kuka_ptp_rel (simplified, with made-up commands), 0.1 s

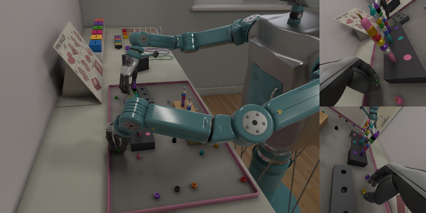R joints 74 38 -49 75 77 -70 -25, 641 -225 54, 0 0 -100, 64 76 0, 27, tips 15 26 125, 24 68 126, 7 68 126. L joints 81 13 -48 43 71 -66 -39, 700 118 23, 0 0 -100, -57 82 0, 8, tips 16 -36 124, 24 -60 125, 6 -59 125. Torso joints 205. Base. Camera 686 693 547, -17 -83 -54, -98 18 3

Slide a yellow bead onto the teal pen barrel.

R: GRIP(27.5)
L: PTP_REL {A1 0.65, A2 0.29, A3 0.12, A4 0.89, A5 -0.07, A6 -0.98, A7 0.89}
L: GRIP(0.0)
